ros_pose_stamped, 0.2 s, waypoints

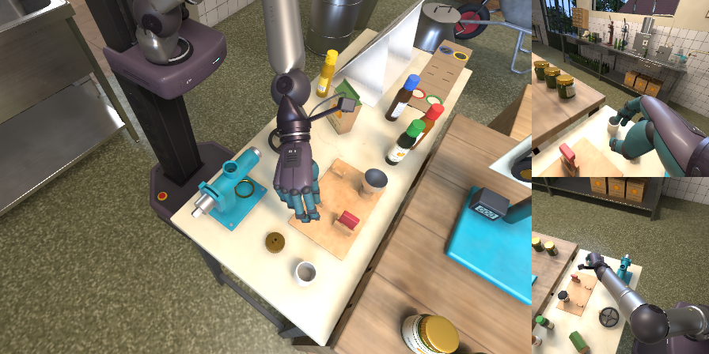R 643 -191 153, 50 -6 -86, 25 -95 20, 29, tips 15 25 125, 24 68 125, 6 69 125, -10 40 66, -22 39 60. Base. Camera 677 -454 649, -26 46 -85, 83 55 4
pose: {position: {x: 0.6429, y: -0.1906, z: 0.1535}, orientation: {x: 0.954, y: 0.147, z: 0.252, w: 0.068}}
gripper: {position: 0.0288}
thumb: {thumb_x: 0.0151, thumb_y: 0.0248, thumb_z: 0.1245}
index: {index_x: 0.0235, index_y: 0.0684, index_z: 0.1251}
middle: {middle_x: 0.0061, middle_y: 0.0689, middle_z: 0.1255}
ring: {ring_x: -0.0098, ring_y: 0.0404, ring_z: 0.0665}
little: {little_x: -0.0215, little_y: 0.0389, little_z: 0.0598}
base: {forward: 0.0000, left: 0.0000, turn_left: 0.000}

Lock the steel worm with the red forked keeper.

pose: {position: {x: 0.6875, y: -0.1465, z: 0.1305}, orientation: {x: 0.966, y: 0.021, z: 0.257, w: 0.026}}
gripper: {position: 0.0291}
thumb: {thumb_x: 0.0154, thumb_y: 0.0248, thumb_z: 0.1245}
index: {index_x: 0.0236, index_y: 0.0685, index_z: 0.1251}
ring: {ring_x: -0.0099, ring_y: 0.0406, ring_z: 0.0662}
little: {little_x: -0.0209, little_y: 0.0392, little_z: 0.0594}
